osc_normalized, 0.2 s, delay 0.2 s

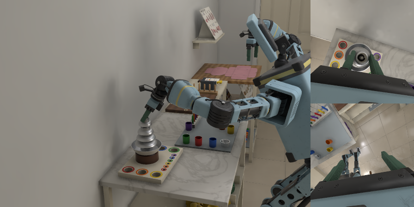R 387 -302 1196, 0 1 -100, 0 -100 -1, 110. L 587 561 1050, 49 19 -85, 36 -93 0, 41. Base. Camera -383 1779 1676, 56 -76 -34, -81 -58 -4

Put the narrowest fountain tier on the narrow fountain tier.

[0.000, 0.000, 0.000, 0.000, 0.000, 0.000, -1.00, 0.001, -0.002, -0.027, 0.000, 0.000, 0.000, 0.40, 0.000, 0.000, 0.000]
